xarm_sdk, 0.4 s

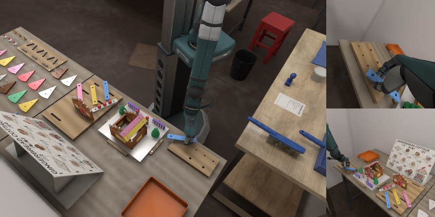R 424 -309 52, -1 0 -100, 75 -66 -1, 18, tips 15 30 124, 22 62 125, 5 63 125. Base. Camera 766 -730 941, -49 37 -79, 53 85 7
arm.set_servo_cartesian([424.4, -309.2, 52.1, -179.5, 0.7, 48.8])
arm.set_gripper_position(156)
arm.move_thumb(15.0, 29.8, 123.9)
arm.move_index(21.6, 62.0, 125.2)
arm.move_middle(4.6, 62.9, 125.2)
base.move(0.0, 0.0, 0.0)

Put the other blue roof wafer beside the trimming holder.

arm.set_servo_cartesian([425.7, -307.0, 36.2, -180.3, 0.1, 48.4])
arm.set_gripper_position(145)
arm.move_thumb(15.0, 28.7, 124.0)
arm.move_index(21.4, 63.0, 125.1)
arm.move_middle(4.6, 63.9, 125.2)
base.move(-0.1, 0.0, 0.0)
